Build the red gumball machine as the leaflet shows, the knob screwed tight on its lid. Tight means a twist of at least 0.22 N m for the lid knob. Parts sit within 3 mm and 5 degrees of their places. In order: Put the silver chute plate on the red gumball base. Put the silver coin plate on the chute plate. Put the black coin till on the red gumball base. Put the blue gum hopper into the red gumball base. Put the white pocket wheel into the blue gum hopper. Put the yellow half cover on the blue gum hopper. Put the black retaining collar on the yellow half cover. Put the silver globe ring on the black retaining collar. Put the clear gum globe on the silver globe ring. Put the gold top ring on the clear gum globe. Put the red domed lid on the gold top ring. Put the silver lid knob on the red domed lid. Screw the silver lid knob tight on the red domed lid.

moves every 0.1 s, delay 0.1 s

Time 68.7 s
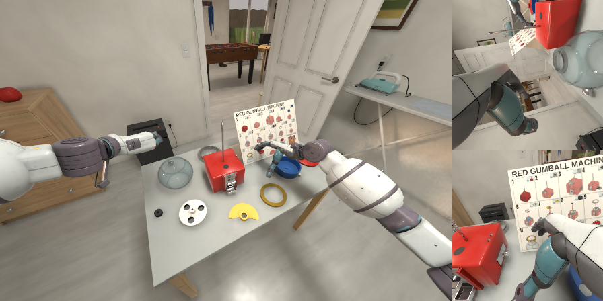C541 R548635386436576497494498600119t521467641i530646643m506648643e640610259 L419594377468544584407502464034t521479653i522405655m509446593e331536249 E500541

R536499501502518505500t500501500
R536500501503518506500t501503501
R536501501503518506500i500497501m500498501
R535502501502518506500t501500501i500500499m500500501
R535503501502518506500t500500501i500501500
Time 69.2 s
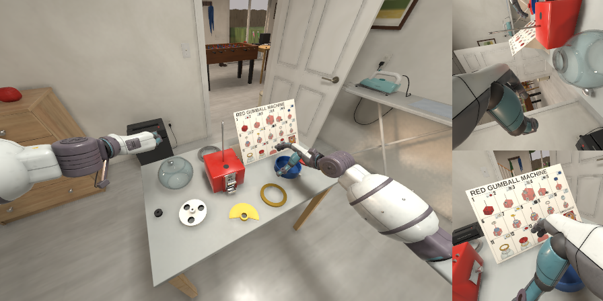C541 R568634387431569523528495596119t521471642i530643644m506645645e645612243 L419594377468544584407502464034t521479653i522405655m509446593e331536249 E500541

R534505502502518506500
R533507503502518505500t500501500
R530513505502518505500
R525518506502517505500
R514520506502514504500
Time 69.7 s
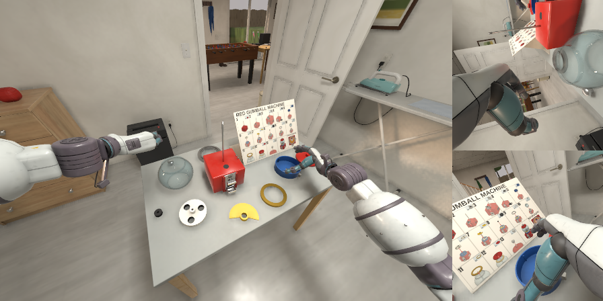C541 R586638390436560548558497581119t521471643i530645644m506646645e635626232 L419594377468544584407502464034t521479653i522405655m509446593e331536249 E500541

R504517505501511503500
R499511503
R498505501500502500500
hold
hold
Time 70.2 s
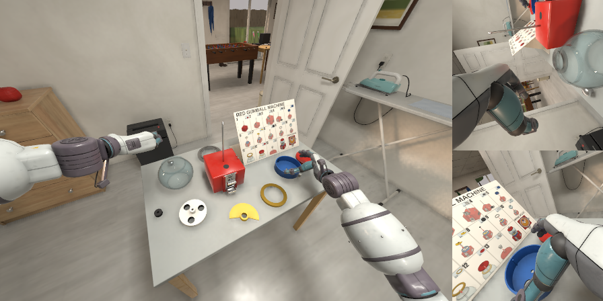C542 R588643391441557557568498573119t521471643i530645644m506646645e626635230 L419594377468544584407502464034t521479653i522405655m509446593e331536249 E500541

hold
R498508503
R496517506
R495521507e492506503
R496519506e492505503
